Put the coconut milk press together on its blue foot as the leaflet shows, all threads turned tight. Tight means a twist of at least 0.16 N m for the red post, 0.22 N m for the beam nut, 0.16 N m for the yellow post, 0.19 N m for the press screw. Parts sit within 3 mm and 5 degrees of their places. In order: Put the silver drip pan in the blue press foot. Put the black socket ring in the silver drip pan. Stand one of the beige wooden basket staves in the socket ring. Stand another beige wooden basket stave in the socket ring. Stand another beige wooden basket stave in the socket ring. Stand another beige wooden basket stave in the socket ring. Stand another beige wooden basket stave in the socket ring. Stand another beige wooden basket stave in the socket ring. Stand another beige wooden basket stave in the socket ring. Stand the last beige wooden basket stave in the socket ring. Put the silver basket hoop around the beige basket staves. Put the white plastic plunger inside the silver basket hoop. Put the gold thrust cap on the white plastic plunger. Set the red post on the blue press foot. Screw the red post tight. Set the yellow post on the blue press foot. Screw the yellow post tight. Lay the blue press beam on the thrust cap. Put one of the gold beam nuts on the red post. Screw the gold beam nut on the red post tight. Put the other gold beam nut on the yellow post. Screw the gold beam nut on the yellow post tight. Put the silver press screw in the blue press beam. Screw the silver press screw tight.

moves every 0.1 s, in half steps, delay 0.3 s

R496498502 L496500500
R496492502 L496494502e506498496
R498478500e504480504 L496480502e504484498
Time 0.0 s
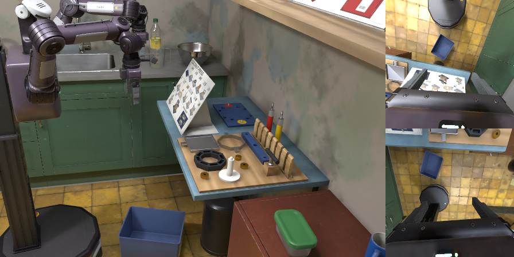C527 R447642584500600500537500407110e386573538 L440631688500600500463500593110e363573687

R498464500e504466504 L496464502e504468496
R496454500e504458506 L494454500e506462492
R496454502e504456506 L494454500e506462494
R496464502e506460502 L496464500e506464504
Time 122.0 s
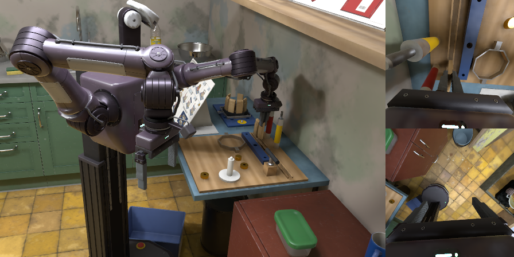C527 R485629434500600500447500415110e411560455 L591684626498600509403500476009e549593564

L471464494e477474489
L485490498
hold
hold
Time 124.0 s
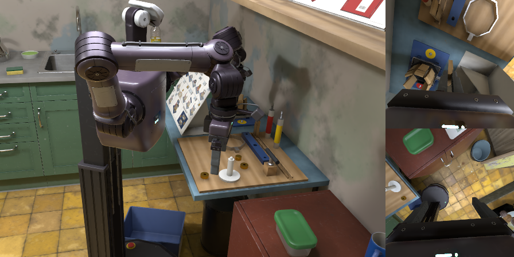C527 R525629455500600500478500403110e449560450 L554666665495600507416500445009e535581590

hold
hold
hold
R498504501 L498506501
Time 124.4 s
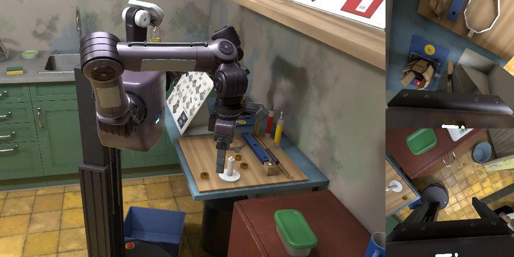C527 R527630455500600500479500402110e451560450 L553666666495600507417500444009e535581591

R497520500e506518501 L497518500e500520500
R496534498e504536502 L497532500e500536500
R496540498e504542502 L499538498e500544500
R498534501e505538503 L499534498e499540498
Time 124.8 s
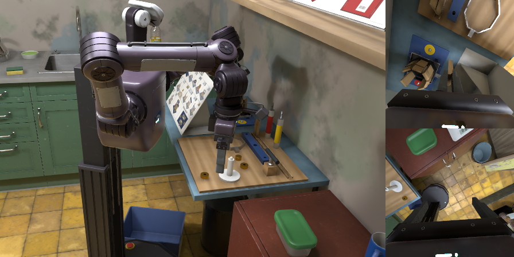C527 R527630456500600500479500402110e451561450 L553667667495600507417500444009e535581591

R498524501e505526503 L497524500e499528498
hold
hold
L497478505500486500500
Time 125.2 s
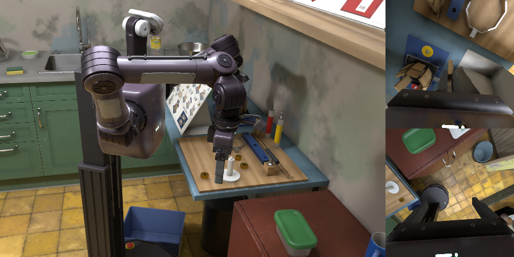C527 R527638456500600500479500402110e451569450 L553675666495600507417500444009e535590591

L496458508500468500500
L500456513500446500500
L498466517500428500500
L498476520500420500500
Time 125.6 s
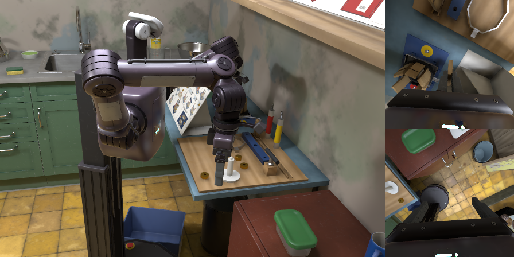C527 R527639456500600500479500402110e451570450 L553675667494600507420500440009e534590592

L501482520500418500500e476466546
L502484522500418500500
L502486519502418499500
L504488517502418499500
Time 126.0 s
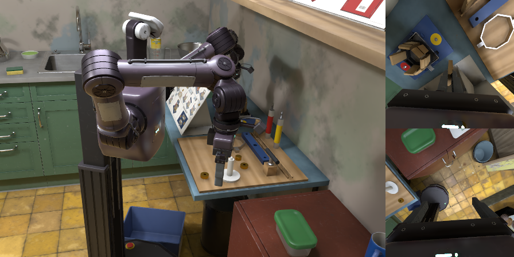C527 R527640456500600500479500402110e451570450 L553667670491600504459500409009e530583599

L506486516502420499500
L508488516499420498500
L508490516499418498500
L510490518500418500500
